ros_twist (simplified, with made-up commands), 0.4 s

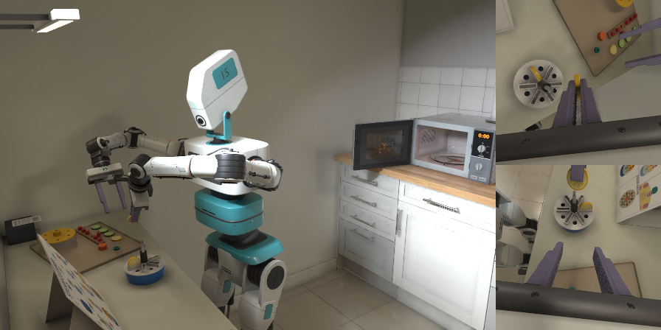R 414 -211 216, 5 55 -83, 99 -16 -5, 55. L 419 -54 225, -8 -54 -84, -28 -79 54, 8. Base. Camera 1006 1203 778, -64 -72 -27, -74 67 -3

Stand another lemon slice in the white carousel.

right_twist: {linear: {x: -0.068, y: -0.206, z: -0.119}, angular: {x: -0.66, y: 0.20, z: -0.51}}
right_gripper: {position: 0.055}
left_twist: {linear: {x: -0.035, y: 0.070, z: -0.031}, angular: {x: 0.56, y: -0.32, z: -0.79}}
left_gripper: {position: 0.005}
cmd_vel: {linear: {x: 0.000, y: 0.000}, angular: {z: 0.000}}
